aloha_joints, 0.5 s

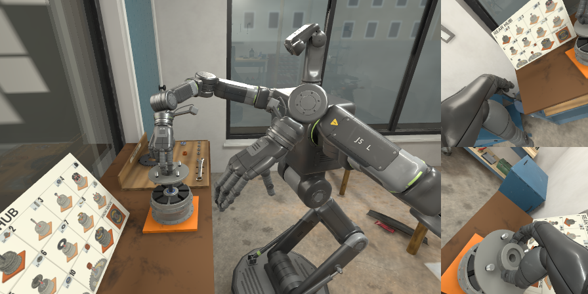R joints 105 19 -100 77 120 -55 -28, 515 36 209, 0 -1 -100, 19 98 0, 49, tips 15 13 125, 24 76 125, 6 78 125, -10 42 56, -22 42 51. L joints 84 86 -47 125 87 -91 38, 359 364 301, 0 -1 -100, -100 0 0, 96, tips 15 12 123, 21 -106 124, 4 -106 125, -13 -107 122, -28 -104 102. Torso joints 316. Base. Camera 511 765 617, -21 -88 -43, -97 23 0
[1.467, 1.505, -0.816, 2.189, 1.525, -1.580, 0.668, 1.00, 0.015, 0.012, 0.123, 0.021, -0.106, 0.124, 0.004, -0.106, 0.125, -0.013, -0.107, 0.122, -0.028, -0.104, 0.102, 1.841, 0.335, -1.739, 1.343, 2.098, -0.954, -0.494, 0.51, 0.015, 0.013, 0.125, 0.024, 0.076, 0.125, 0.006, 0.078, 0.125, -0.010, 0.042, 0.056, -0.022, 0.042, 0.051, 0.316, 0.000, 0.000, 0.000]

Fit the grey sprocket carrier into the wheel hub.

[1.467, 1.506, -0.816, 2.191, 1.526, -1.580, 0.668, 1.00, 0.015, 0.012, 0.123, 0.021, -0.106, 0.124, 0.004, -0.106, 0.125, -0.013, -0.107, 0.122, -0.028, -0.104, 0.102, 1.770, 0.340, -1.791, 1.371, 2.054, -0.858, -0.502, 0.35, 0.020, 0.061, 0.107, 0.021, 0.049, 0.118, 0.005, 0.052, 0.116, -0.010, 0.043, 0.056, -0.022, 0.042, 0.051, 0.316, 0.000, 0.000, 0.000]
